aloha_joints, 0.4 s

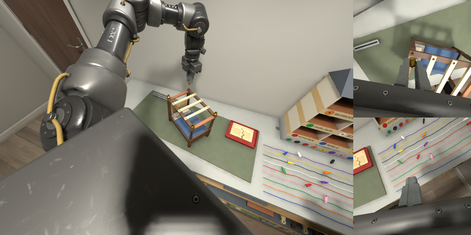R joints 117 55 -126 138 -58 -33 -21, 488 -321 1095, 57 6 -82, 9 -100 -1, 0. L joints 113 44 -125 84 -74 18 -65, 564 428 1093, 0 0 -100, -21 -98 0, 13. Torso joints 845. Base. Head 46 53. Camera 102 53 1532, 42 43 -80, 72 -69 0
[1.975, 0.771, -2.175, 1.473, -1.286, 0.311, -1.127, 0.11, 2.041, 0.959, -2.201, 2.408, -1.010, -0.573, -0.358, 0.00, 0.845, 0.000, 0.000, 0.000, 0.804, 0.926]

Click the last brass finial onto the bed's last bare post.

[1.959, 0.772, -2.172, 1.471, -1.274, 0.302, -1.125, 0.00, 2.041, 0.960, -2.201, 2.409, -1.009, -0.573, -0.359, 0.00, 0.845, 0.000, 0.000, 0.000, 0.804, 0.926]
